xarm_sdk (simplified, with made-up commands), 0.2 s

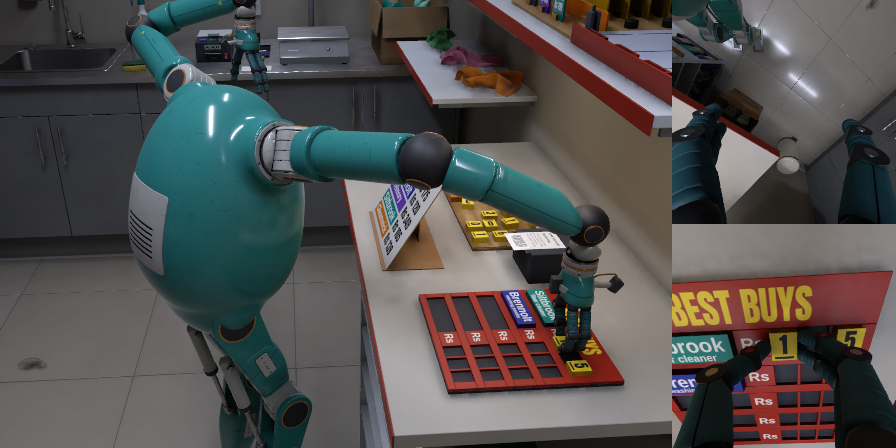R 281 -730 31, -2 1 -100, -54 -84 0, 28, tips 0 -23 146, 12 22 147, -12 22 147. L 268 365 272, -1 0 -100, -3 100 0, 126, tips 0 75 145, 12 -74 147, -12 -74 147. Base. Camera -695 -1334 822, 53 71 -46, 80 -60 -1
right.set_servo_cartesian([281.4, -729.8, 31.3, 180.0, 1.2, -33.0])
right.set_gripper_position(190)
right.move_thumb(0.0, -23.0, 145.7)
right.move_index(11.5, 22.3, 146.9)
right.move_middle(-11.5, 22.2, 146.9)
left.set_servo_cartesian([268.1, 364.9, 271.9, 180.0, -0.8, -178.5])
left.set_gripper_position(850)
left.move_thumb(0.0, 75.1, 145.4)
left.move_index(11.5, -74.0, 146.6)
left.move_middle(-11.5, -74.1, 146.5)
base.move(0.0, 0.0, 0.0)

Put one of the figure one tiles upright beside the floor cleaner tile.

right.set_servo_cartesian([281.9, -728.8, 43.0, 180.0, 1.2, -33.5])
right.set_gripper_position(215)
right.move_thumb(0.0, -24.7, 145.5)
right.move_index(11.5, 24.2, 146.8)
right.move_middle(-11.5, 24.1, 146.8)
left.set_servo_cartesian([268.2, 364.9, 272.0, 179.9, -0.7, -178.4])
